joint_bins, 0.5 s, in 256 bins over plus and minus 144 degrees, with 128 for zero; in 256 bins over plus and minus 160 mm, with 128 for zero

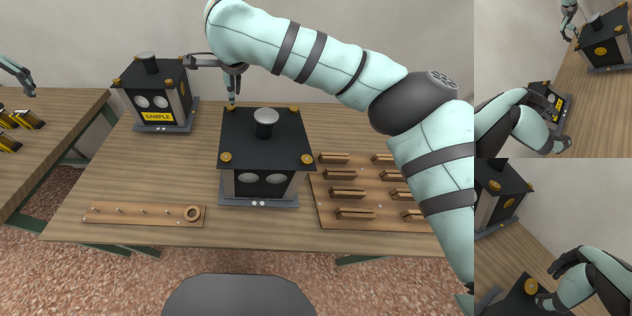R joints 103 28 -61 82 95 -117 114, 587 30 1035, 0 -1 -100, 100 -8 0, 34, tips 12 16 105, 17 62 105, 3 63 105. L joints 67 119 -41 101 155 -80 -3, 437 424 1122, 0 0 -100, -82 57 0, 34, tips 13 -16 104, 18 -63 105, 3 -63 105. Torso joints 190. Base. Head 2 42. Camera 176 6 1300, 60 2 -80, 3 -100 0

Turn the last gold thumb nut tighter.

115 144 142 139 130 141 90 107 128 128 128 128 128 128 128 128 128 128 128 128 128 128 128 128 107 128 128 128 128 128 128 128 128 128 128 128 128 128 128 128
